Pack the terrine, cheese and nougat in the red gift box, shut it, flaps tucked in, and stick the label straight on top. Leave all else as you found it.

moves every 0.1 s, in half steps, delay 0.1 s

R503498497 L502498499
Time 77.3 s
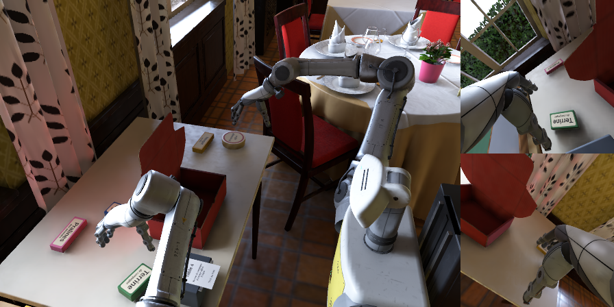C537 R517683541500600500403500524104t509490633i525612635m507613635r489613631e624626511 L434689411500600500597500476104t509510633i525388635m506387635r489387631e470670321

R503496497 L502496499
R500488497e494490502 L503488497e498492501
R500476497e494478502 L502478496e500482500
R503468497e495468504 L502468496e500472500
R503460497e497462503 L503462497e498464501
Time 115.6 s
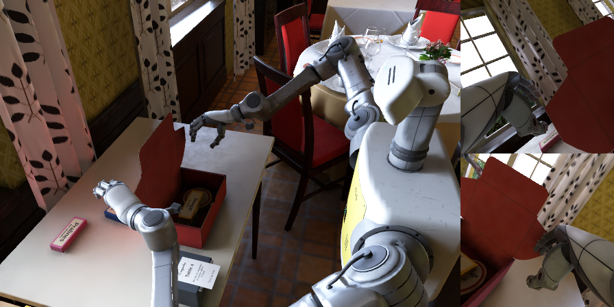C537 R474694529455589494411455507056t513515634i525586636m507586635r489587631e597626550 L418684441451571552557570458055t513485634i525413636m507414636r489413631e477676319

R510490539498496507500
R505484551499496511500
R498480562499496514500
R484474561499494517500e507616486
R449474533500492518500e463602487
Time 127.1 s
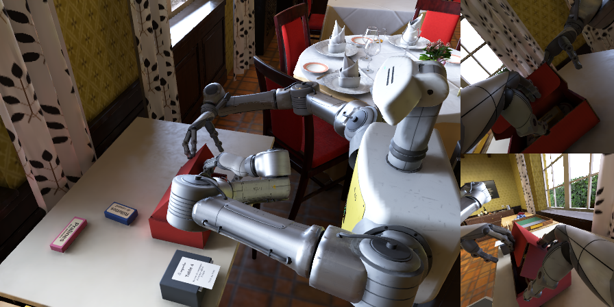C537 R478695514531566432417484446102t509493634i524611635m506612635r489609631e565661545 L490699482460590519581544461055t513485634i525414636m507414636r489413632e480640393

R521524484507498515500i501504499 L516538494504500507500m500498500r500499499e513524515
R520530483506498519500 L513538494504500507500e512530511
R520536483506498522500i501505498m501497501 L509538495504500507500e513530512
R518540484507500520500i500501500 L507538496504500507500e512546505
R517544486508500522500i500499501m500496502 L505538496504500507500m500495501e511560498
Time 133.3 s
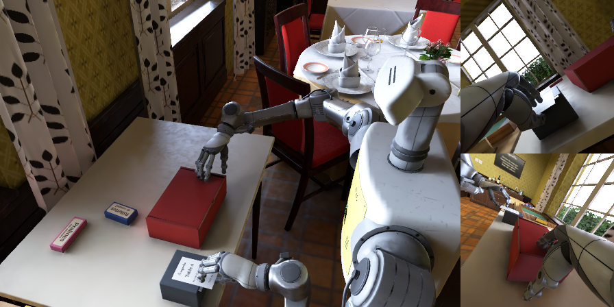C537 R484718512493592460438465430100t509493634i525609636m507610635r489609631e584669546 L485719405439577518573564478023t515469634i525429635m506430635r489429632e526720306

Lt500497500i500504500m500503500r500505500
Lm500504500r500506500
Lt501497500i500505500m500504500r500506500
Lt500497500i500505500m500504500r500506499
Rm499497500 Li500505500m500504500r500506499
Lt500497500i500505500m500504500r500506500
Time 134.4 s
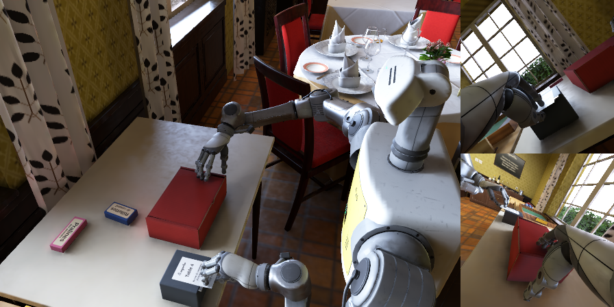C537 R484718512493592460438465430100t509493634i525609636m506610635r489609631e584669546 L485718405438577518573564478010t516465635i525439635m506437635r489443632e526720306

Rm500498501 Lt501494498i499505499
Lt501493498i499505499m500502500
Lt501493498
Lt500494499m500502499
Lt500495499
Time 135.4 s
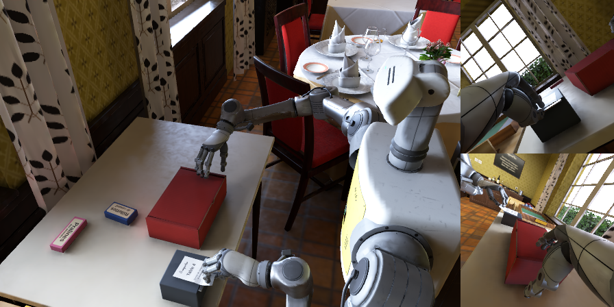C537 R484714512493592461438466429088t510499634i525603636m506603635r489604631e584667547 L487714405439577518573564478002t517460633i524443635m506440634r489444631e526721307

R468462496518484500500t502510500i500490500m500490500r500489500 L506444516500500503500t500497500e477504549
R459472496521480500500t502511500i500490500m500489500r500489500 L493444535501500504500t499500500e467506571
R456476498523480502500t502510500i500490500m500489500r500489500 L487444549501500504500i500501500e463504585
R456474498523480502500t502510500i500490500m500489500r500489500 L483444557501500504500e474504592
R458474497523478502500t502510500i500490500m500489500r500489500 L480450565502500506500t500499500e497508595
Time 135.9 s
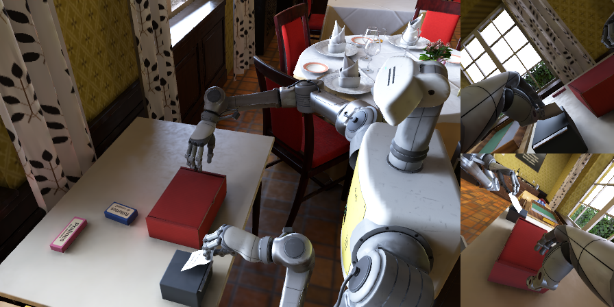C537 R474706512498597478452480415056t513515634i525587636m506587636r489586631e570660546 L486699414437575519572566478000t517459633i525445634m506441634r489445631e520722322

R459474496524478500500t501509500i500495500m500495500r500495500 L476458571502500506500t500499500
R459476496524480500500t500502500i500494500m500495500r500495500 L476468579504500507500e464482584
R459476496523480502500t500502500i500495500m500497500 L474478586504500507500e458472576
R470482496517486501500i500497500m500499500r500498500 L474488592502500509500t500498500m500501500e471474573
R489490496508494501500t501509498i500495498m500497499 L475496596502502509500t500498499e481476570
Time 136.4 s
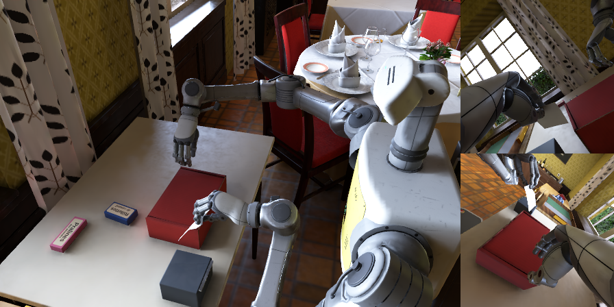C537 R462701513500600498470498405038t514523634i524576636m506577636r489576631e552653542 L478690436432571519568570480000t517459633i525445634m506441634r489445631e514720347

Rt500501500i500499500m500499500 L476500600504502507500t500497499i500501500e485478568
Rt500502500i500498500m500499500 L476502600505502509500i499502500m500501500e486474570
Rt499497501i500502500m500501500r500501500 L473502597505502509500t500498500e487470567
Rt500499500i500501500m501500500r499500500 L472502596504502507500e470454566
Rm501500500r500499500 L473502597504502507500t500497499m500501500e447430567
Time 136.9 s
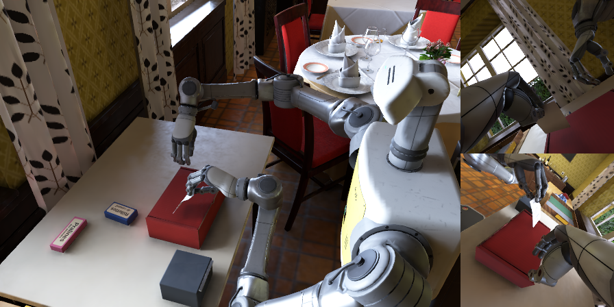C537 R462700513500600500471500404033t515526634i524574635m506576635r489577631e549652541 L471690464427565521563576481000t517458634i524445635m506441635r489445631e510713367

Rm500499500r500499500 L473502597504502507500i500503499m500502500e443416568
Rm499500500 L478500566502502506500e462436548
R503496497 L491498523e483472517
Lt500496499
Lt500496499
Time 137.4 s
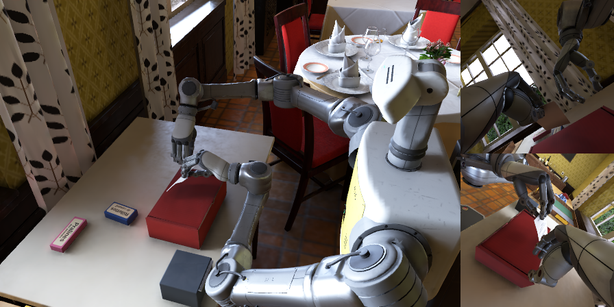C537 R462700513500600500471500404034t514525634i525576635m506576635r489576631e549651541 L465691481424562522559579482000t517459634i525446635m506442635r489445631e500698381

Lt500496499
Lt500496499
L503500500t500496499
L503498500t500496499
Lt500496499
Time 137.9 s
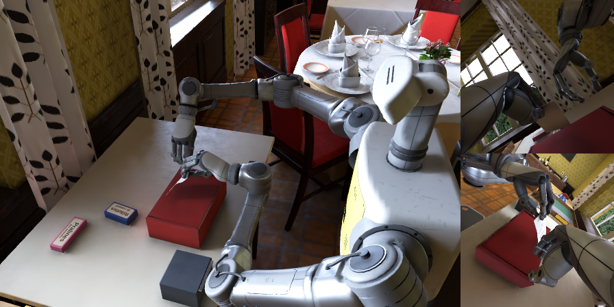C537 R462700513500600500471500404034t514525634i525576635m506576635r489576631e550652541 L465691481425562522559579482000t517459634i525446635m506442635r489445631e500698381

Lt500496499
Lt500496499
Lt500496499
L500504497t500496499
L502518496501506502500t500496499e483492486
R499500490 L505530493503510503500t500496499e473488475
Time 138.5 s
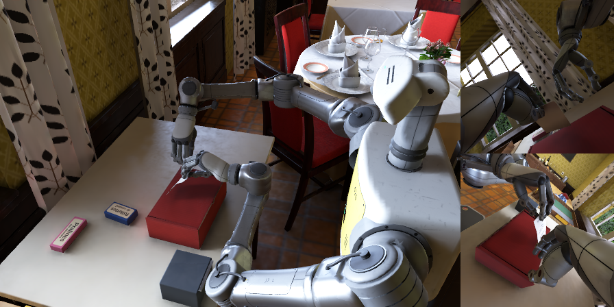C537 R462700513500600500471500404034t514525634i525576635m506576635r489576631e550652541 L465692482425562523559579482000t517458634i525446635m506442635r489445631e500698381

R493504464 L505534490501510502500t500496499m500502499e483496478
R487510442500502500500 L509532492501508502500t500496499i499503499
R486512435 L510528494t500496499
R485510434500502500500 L513526494t500496499
R486510435 L515526493500502500500t500496499i500504499
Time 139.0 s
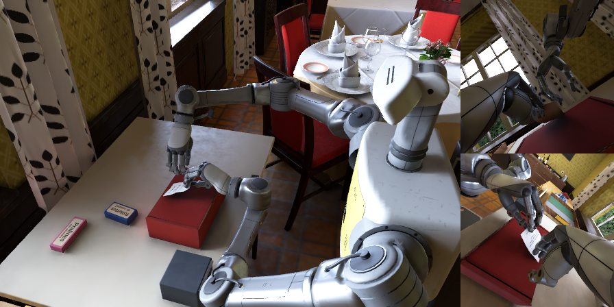C537 R458703501500600500470500404034t514525634i525575635m506576635r489576631e546653539 L467701480425560529556580479000t517458634i524446635m506443635r489445631e497698376

R486512435498502501500 L515526493t500496499
R483512435 L512524492501500502500t500495499
R487510442500502500500 L512520495
R494504466 L507512496
hold
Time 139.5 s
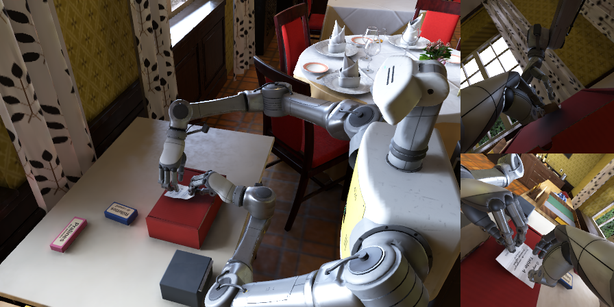C537 R454706485501600500469500405034t514525634i525575635m506576635r489576631e540656535 L470708479425559530555581479000t517458634i525446635m506443635r489445631e500702374

L503498497
Le494494502
hold
hold
hold
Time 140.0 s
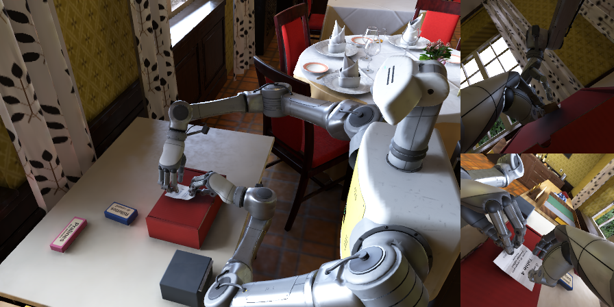C537 R454706485500600500469500405034t514525634i525575635m506576635r489576631e539656534 L471708479425559529555581479000t517458634i525446635m506443635r489445631e499702374

hold
L502496496
hold
L500496497
hold
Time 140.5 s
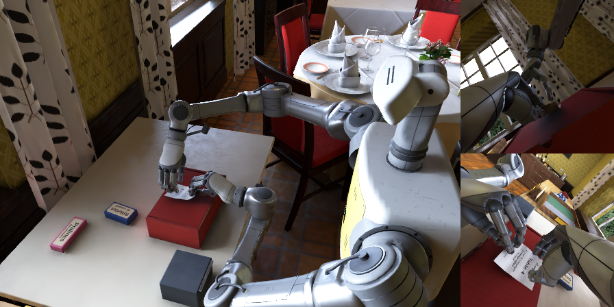C537 R454706485500600500469500405034t514525634i525575635m506576635r489576631e540656534 L470708479425559529555581479000t517458634i525446635m506443635r489445631e499702374

hold
R502504499 L503498497500492500500e503494516
R502508499 L504498499500486500500e507492526
R503506497 L503498500
hold
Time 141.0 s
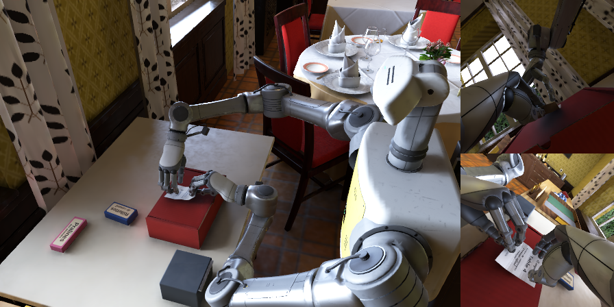C537 R454708485500600500469500405034t514525634i525575635m506576635r489576631e540657534 L471708479423559525556581482000t517458634i525446635m506443635r489445631e500701377

hold
hold
hold
R502510499
R502522499
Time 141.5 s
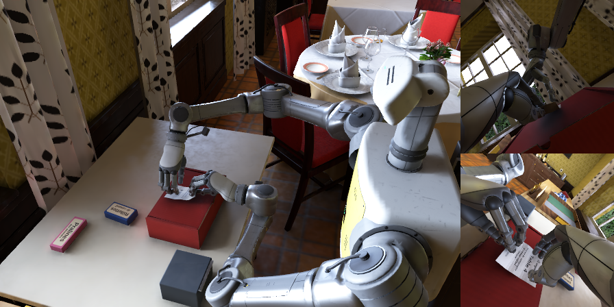C537 R454708485500600500469500405034t514525634i525575635m506576635r489576631e540657534 L471708479423559525556581482000t517458634i525446635m506443635r489445631e500701377

R500520497
R500514497
R503510497
R503510497
hold
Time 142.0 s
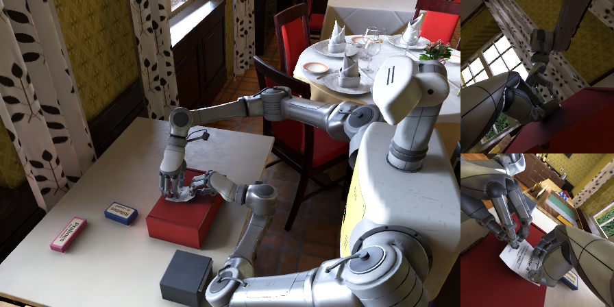C537 R454713485500600500469500405034t514525634i524575635m506576635r489576631e540660534 L471708479423559525556581482000t517459635i525446636m506444635r489445631e500701377

Ri501501500m501500500
hold
hold
Lt501497499i499502499
Rt500504500i500499500m500499500 Lt500501500i500501500
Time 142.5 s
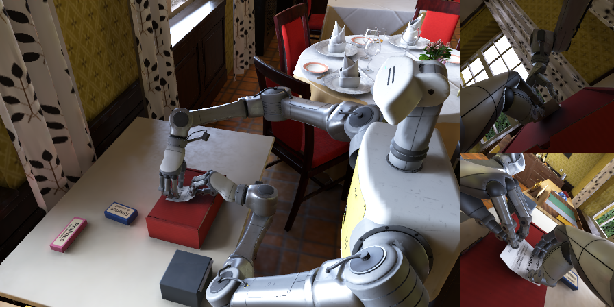C537 R454713485500600499469499405033t514525634i525575635m507575635r489576631e540660533 L471708479423559525556581482000t517459635i525446636m506444634r489445631e500701377

Rt500509499i499496500m500498500 Li500499500m500499500r500499500
Rt501509499 Lt500501500
Rt500507499 Lt500501500i500499500m500498500r500498500
R503506500t499494501i501502501m500502501 Lt500501500i501493501m500498500r500498500
Rt499492501i501504500m500503501 Lt499504499i500495499m500495500r500494500
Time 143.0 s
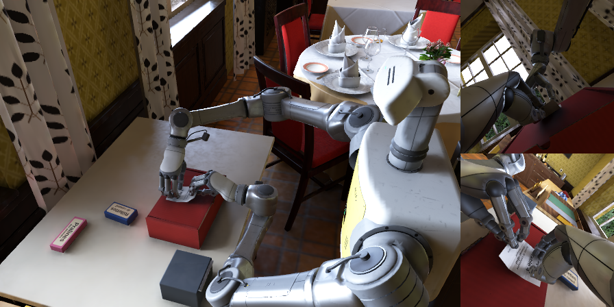C537 R454713484500600499469499405023t516534633i524572635m507573635r489576631e540660533 L471708479423559525556581482001t516462635i525447635m506443634r489443631e500701377

Rt498491501m499504501 Lt499507499i500487498m500491500r500491500
Rt499494501i501504501 Lt498512499i500486500m500489501r500487500
Rt499494501i501504501 Lt498512499i500485501m500490501r500489500
Rt499494501m500503501 Lt499509499i500492501
Lt499505499
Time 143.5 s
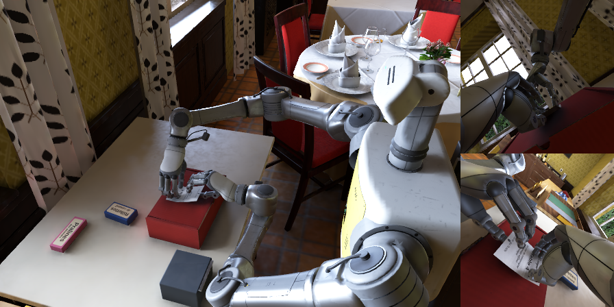C537 R454713485500600499469500405032t515527634i525575635m506575635r489576631e540660533 L470708479423559525556581482028t515474634i525430636m506430635r489429631e500701377

L509496495
Rt499495501i500503501 L520496493t500501500e498494504
L529496491e497494505
Ri499499500 L532496491500500500500t500500501
Ri499497500m500500501 L534494487499500498500t500500501
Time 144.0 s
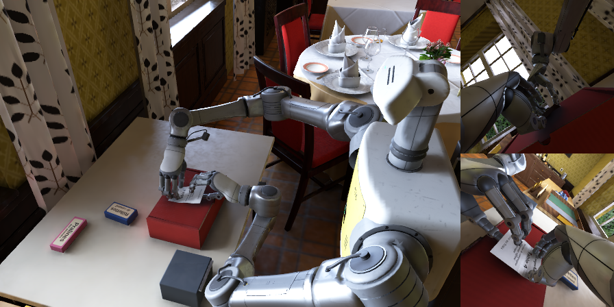C537 R454713485500600500469500405037t514524634i525578636m506577635r489576631e540659533 L474708478423559525556581482031t514475633i525428635m506428635r489427631e500700377

Rt500499500i500497499 L537492481499500496500t500496501
L535488470498500491500t501495500
Rt500501500m501500501 L529480451494500487500e496508474
L513476433493500482500e485506458
L490478416493498480500t500499500e476506439
